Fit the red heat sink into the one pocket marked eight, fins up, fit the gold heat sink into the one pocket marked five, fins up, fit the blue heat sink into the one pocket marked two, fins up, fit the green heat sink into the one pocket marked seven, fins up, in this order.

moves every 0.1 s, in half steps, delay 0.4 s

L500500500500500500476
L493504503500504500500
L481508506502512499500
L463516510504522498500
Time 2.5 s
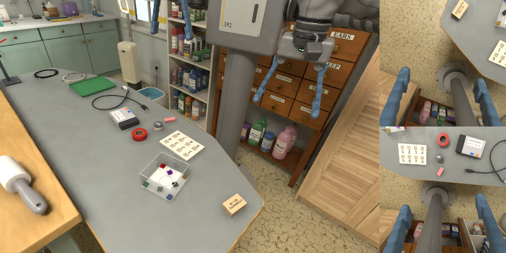C537 R485544435500600500413500549124e427502490 L561568364500600500413500549124e643518374

L449524513504530500500
L439528515504536500500
L435530517504540500500
L434530518506542499500
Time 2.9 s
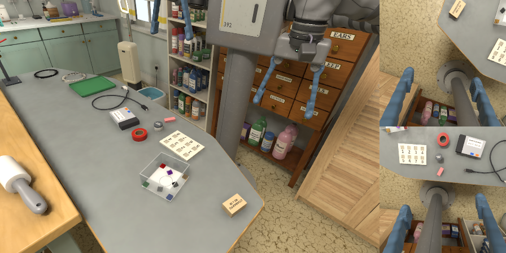C537 R485544435500600500413500549124e427502490 L558569365501600501416500554100e640518372

L435530515506542499500
L436530512504542500500
L436530512505542502500
L438530512505542502500e433538496
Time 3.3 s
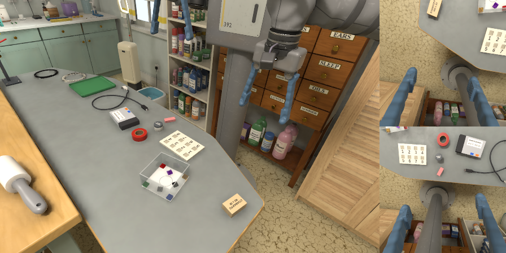C537 R485544434500600500413500549124e427502490 L547575368502600504432498573100e628523369

L437530510504540500500e430538500
L438530507504540500500
L438530507504540500500
L439530505504542500500
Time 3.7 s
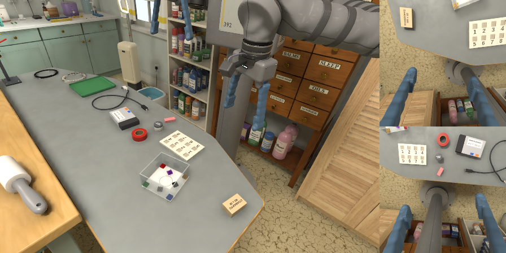C537 R485544435500600500413500549124e427502490 L535580370503600508454495588100e615528368

L439530505504542500500
L438530503504542500500
L438530503504540500500
L437530501504540500500
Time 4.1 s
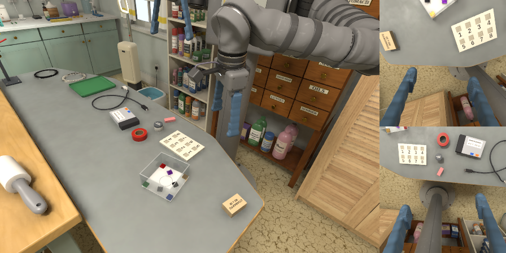C537 R485544434500600500413500549124e427502490 L523586372506599510478491597100e602534369

L436530499505540502500e425534528
L437530496505542502500e424534531
L437530496504542500500e422530536
L437530495503542501500
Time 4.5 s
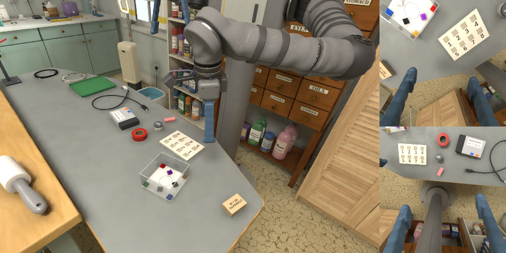C537 R485544434500600500413500549124e427502490 L512591372510599512504488599100e588539372

L436528493503540501500
L444526491503534501500
L456520495503526501500
L472512497500518500500
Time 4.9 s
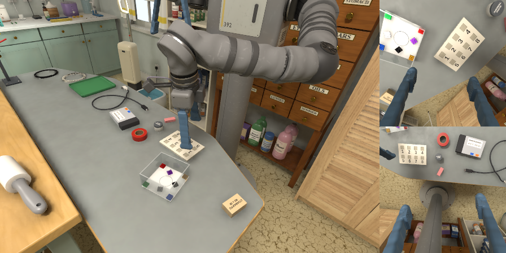C537 R485544434500600500413500549124e427502490 L500597371513598513530483594100e573544378

hold
hold
L499500498
hold
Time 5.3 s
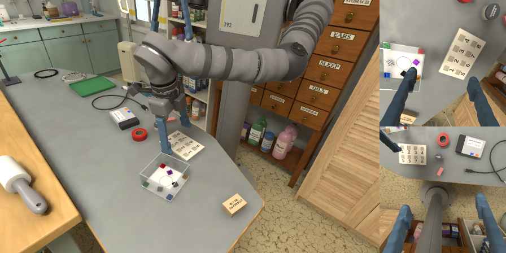C537 R485544434500600500413500549124e427502490 L492601370516598513547481586100e562545385

hold
L499510503
L501528506
L499552513
L498570516501498502500
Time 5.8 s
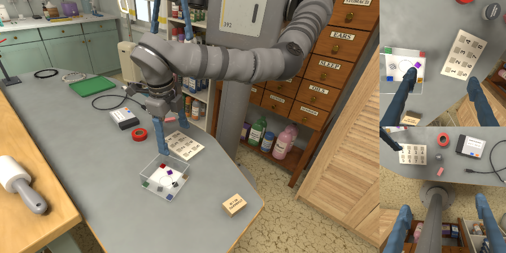C537 R485544434500600500413500549124e427502490 L491601370516598512548482586100e561545385

L498572516
L500560511
L500544504
L500532500
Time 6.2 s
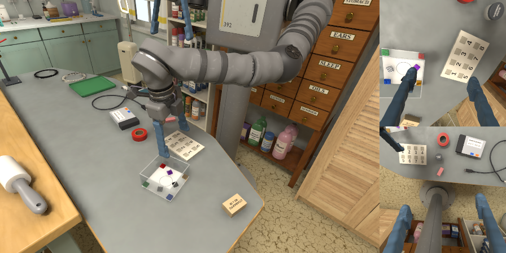C537 R485544435500600500413500549124e427502490 L491609372515598512548482586100e561550387

L499520498
L500510496
L501506493
L502506488
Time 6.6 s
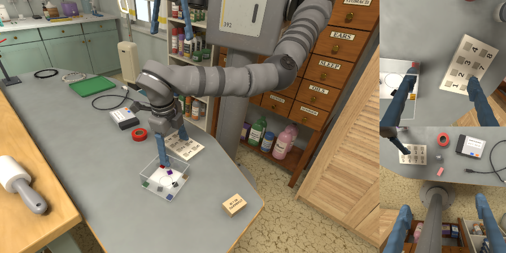C537 R485544435500600500413500549124e427502490 L491617373515598513547482586100e561555389

L503506488
L502506488
L502506488
L502506488
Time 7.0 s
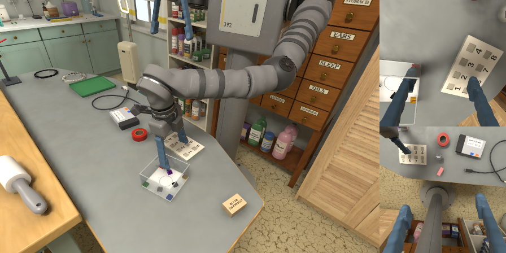C537 R485544435500600500413500549124e427502490 L491618372514598512548483586100e561555389

L503506488
L503506488
L503506488
L502506488
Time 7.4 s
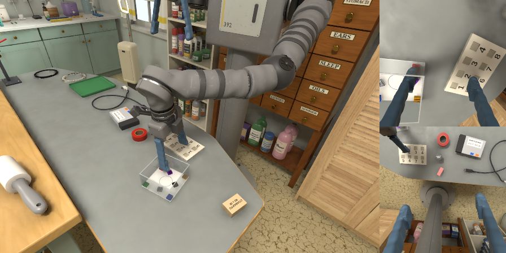C537 R485544435500600500413500549124e427502490 L491618370514598512548483586100e561555389

L502506490
L503506488
L503506488
L503506488
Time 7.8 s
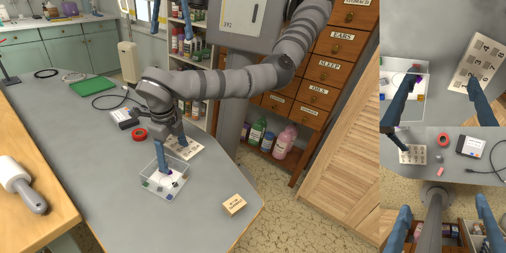C537 R485544435500600500413500549124e427502490 L491618368514598512548483586100e560554390

L502506488
L502506488
L502506490
L504506489
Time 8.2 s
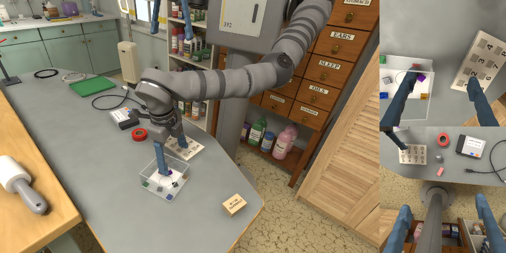C537 R485544435500600500413500549124e427502490 L491618366514598512548483586100e559553390

L504506489
L503506488
L502506488
L502506490
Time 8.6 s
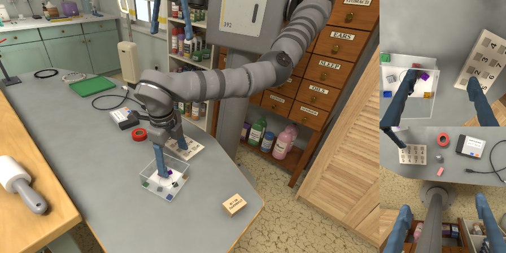C537 R485544435500600500413500549124e427502490 L491618364514598512548483586100e558552390

L502506490
L502506488
L503506488
L503506488501500497460
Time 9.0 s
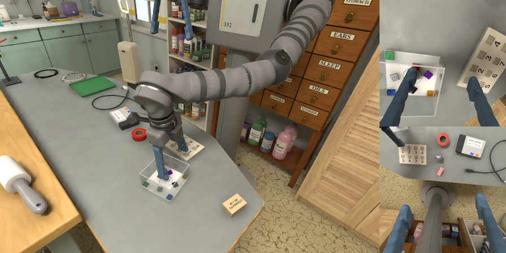C537 R485544435500600500413500549124e427502490 L491618362514598512548483586100e557551390

L503492492501500497460
L503472497502500499460
L497442497503500503460
L491418493501500508460
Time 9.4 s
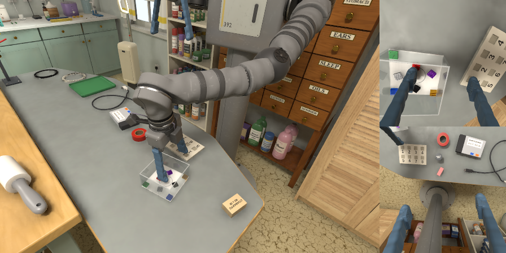C537 R485544435500600500413500549124e427502490 L491618360514598512548483586100e556550391

L478430485501498517460
L467464479502498530500
L460496472501498539500
L455510467500498541500
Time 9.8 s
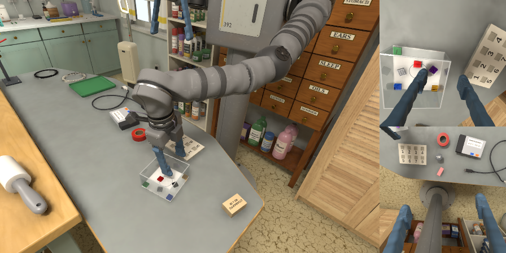C537 R485544435500600500413500549124e427502490 L491612359513598512548483586060e557547389

L459508470501498537500
L465506478500498530500
L478504485500500520500
L490502491498500512500
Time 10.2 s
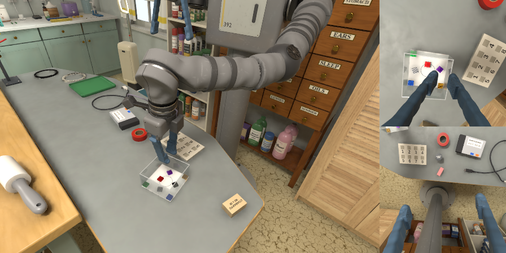C537 R485544434500600500413500549124e427502490 L485606355495599513550491586019e563549385

hold
hold
hold
L499516503500502500500
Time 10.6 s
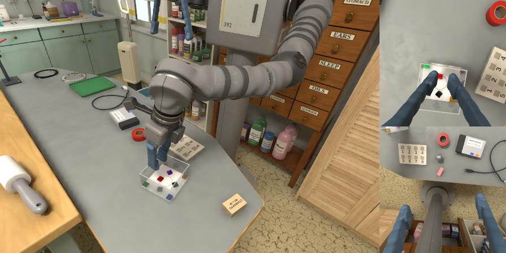C537 R485544434500600500413500549124e427502490 L479607351478597513550499587019e566551385

L499532503
L497550503500504500500
L497556503500506500500
L499554503
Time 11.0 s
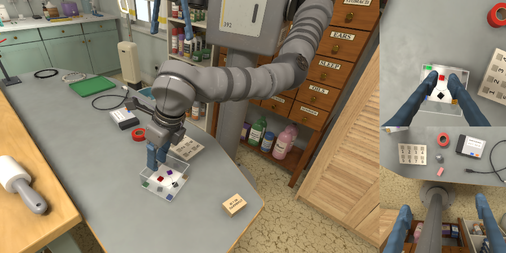C537 R485544435500600500413500549124e427502490 L479608351477596513550500587019e566552385

L500546500
L500532500
L498522501
L500512500
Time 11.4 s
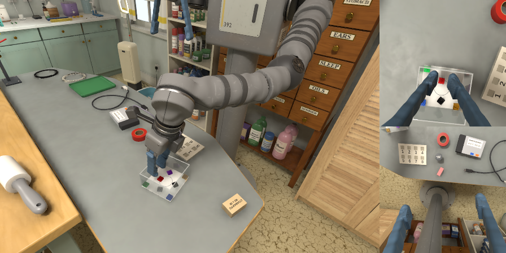C537 R485544435500600500413500549124e427502490 L479616352478596514552500585019e564555387

L500506500
L500504500500500500490
hold
hold
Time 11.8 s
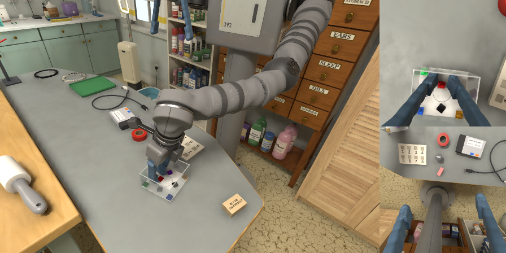C537 R485544434500600500413500549124e427502490 L479622352478596514553500585019e563556388

L502502499500500500497
hold
hold
L500502500
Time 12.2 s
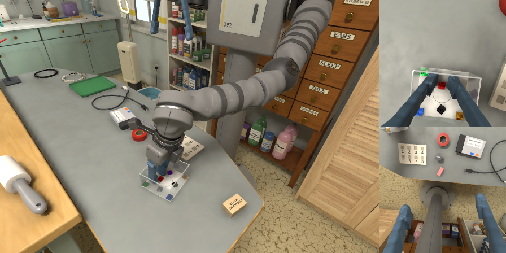C537 R485544435500600500413500549124e427502490 L479622352478596514553500585013e563556388

hold
hold
hold
L504482498
L506460498
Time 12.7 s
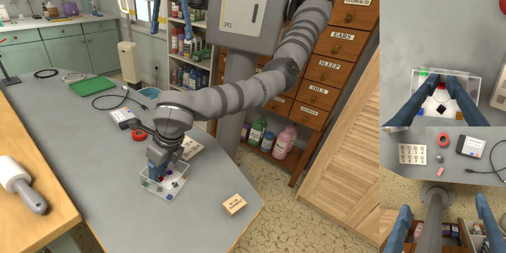C537 R485544435500600500413500549124e427502490 L479622352478596514553500585013e563556388

L510428502
L513412516500502500500
L516428548500506500500
L517458584500510500500
L517486610501512497500
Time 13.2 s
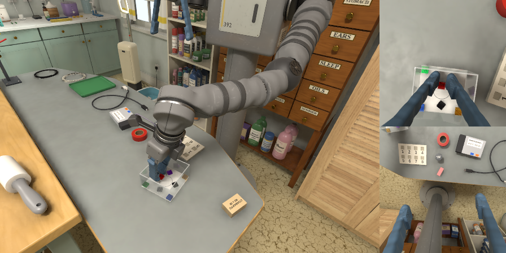C537 R485544434500600500413500549124e427502490 L480616352478596514553500585013e566555387

L517496619501514497500
L515500622504514498500
L514502623504514498500
L514506623504514498500
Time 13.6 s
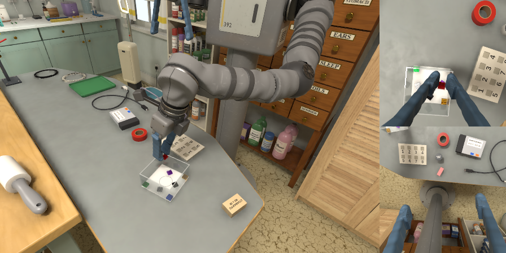C537 R485544434500600500413500549124e427502490 L483606367478597513557501582013e574559384

L514514618502514499500
L511536597502510499500
L509558572504508498500
L505564541e506546530
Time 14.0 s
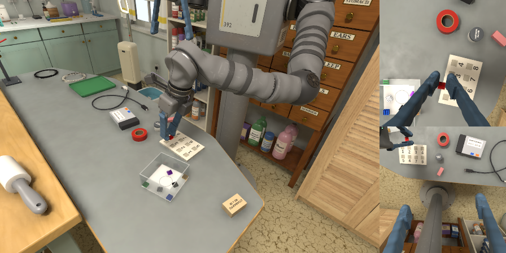C537 R485544434500600500413500549124e427502490 L485606386479597515563501578013e579564385

L502556521
L501534506
L501516502
hold
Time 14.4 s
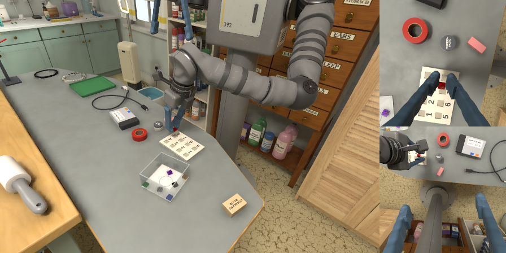C537 R485544434500600500413500549124e427502490 L487615400481597517567500574013e581571388

hold
hold
L497504499500498500500
L497508499
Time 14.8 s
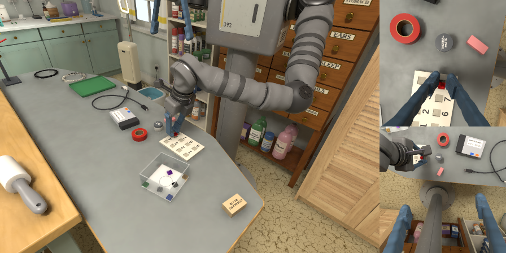C537 R485544435500600500413500549124e427502490 L487619401481597518567500574013e581574390

L498510501500498500500
hold
hold
L500502500498500501503
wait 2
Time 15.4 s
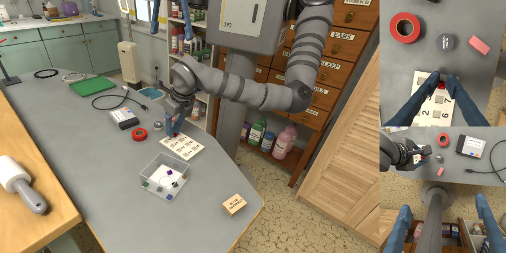C537 R485544434500600500413500549124e427502490 L487620401481597518567500575013e581574391

hold
hold
hold
hold
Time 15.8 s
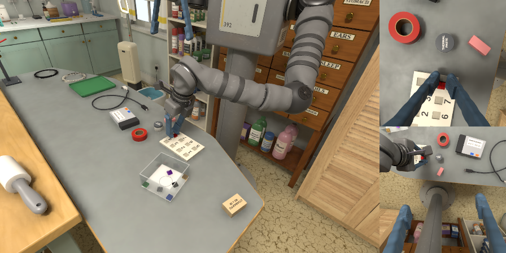C537 R485544435500600500413500549124e427502490 L487621401481597517567500575016e581575391

L499480498
L502460495502498499540
L507434480500496496540
L516424462502494490540
L527434436503492486540
L536456417504490483540
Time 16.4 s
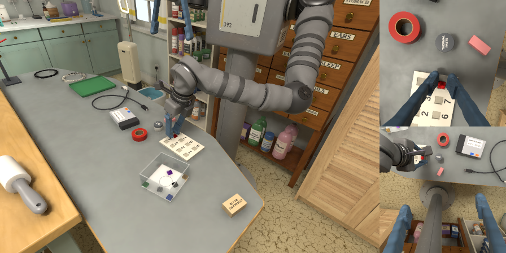C537 R485544434500600500413500549124e427502490 L487619401481597517566500575016e581573390

L541476404505486481540e502450473
L540486400504486479540
L540492400504486479535
L538496405502486480500
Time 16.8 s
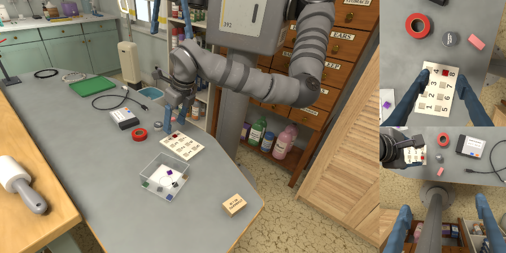C537 R485544435500600500413500549124e427502490 L490607393486598517563496578056e581562383

L532496423499488483500
L524498444499492487500
L513498468
hold
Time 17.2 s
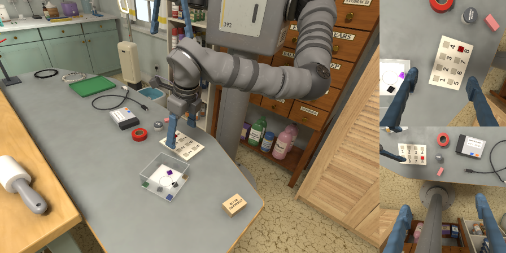C537 R485544435500600500413500549124e427502490 L498604375497598519555486582096e580554379

hold
hold
hold
hold
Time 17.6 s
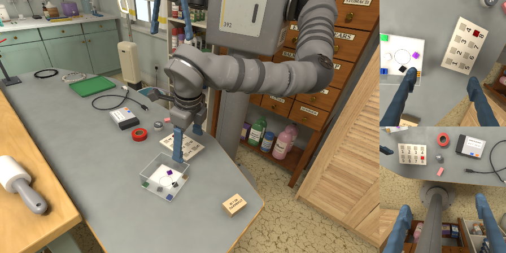C537 R485544434500600500413500549124e427502490 L502604366503598520550482585100e579550378

L504516500
L507532501
L512552502
L512560503
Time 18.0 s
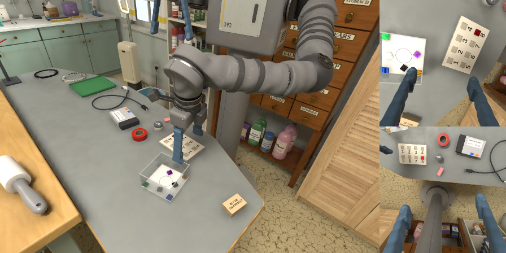C537 R485544434500600500413500549124e427502490 L501604365503598519550482585100e579550378

L510556502
L505546502
L503532501
L500524500
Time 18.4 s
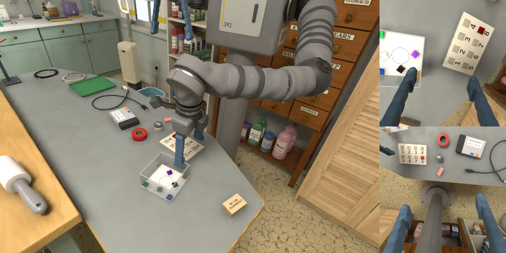C537 R485544434500600500413500549124e427502490 L503613366503598519550482585100e580555379

L497514499
L493508499
L489506500
L489506500
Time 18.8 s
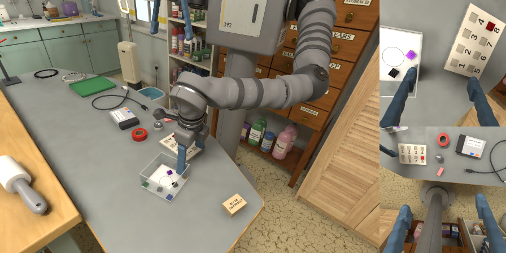C537 R485544435500600500413500549124e427502490 L504618366503598519550482585100e581559381

L489506500
L489506500
L489506500
L489506500
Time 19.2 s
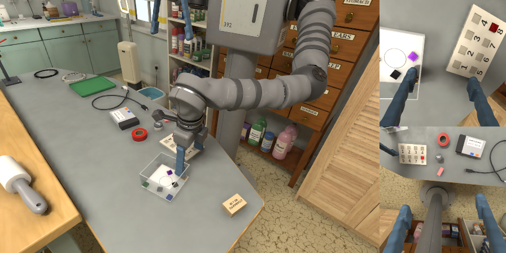C537 R485544435500600500413500549124e427502490 L502618365502598518550483585100e579559381

L488506498
L488506498
L489506500
L489506500
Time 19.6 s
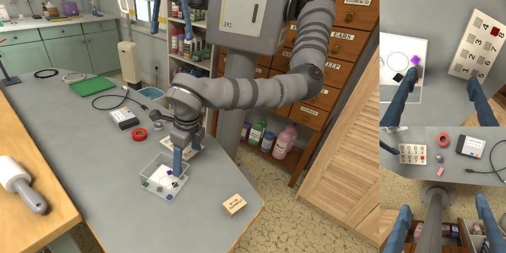C537 R485544435500600500413500549124e427502490 L501618365502598518549483585099e577558382

L489506500
L489506500
L489506500
L489506500
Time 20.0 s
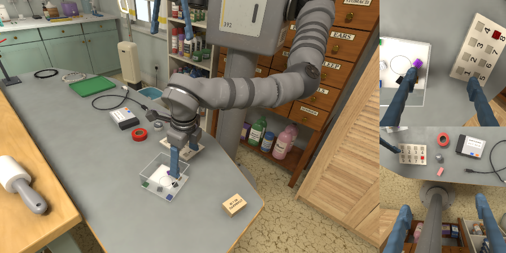C537 R485544435500600500413500549124e427502490 L499618365502598518549483585100e575557383

L489506500
L488506498
L488506498
L489506500
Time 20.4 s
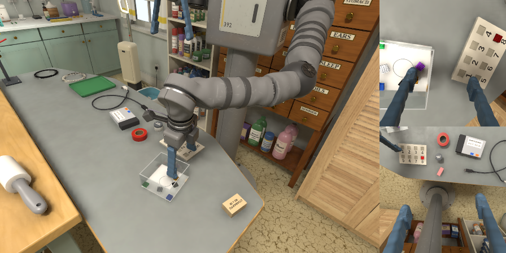C537 R485544435500600500413500549124e427502490 L496618364502598518549483585099e573557384

L489506500
L489506500
L488506498
L489506500
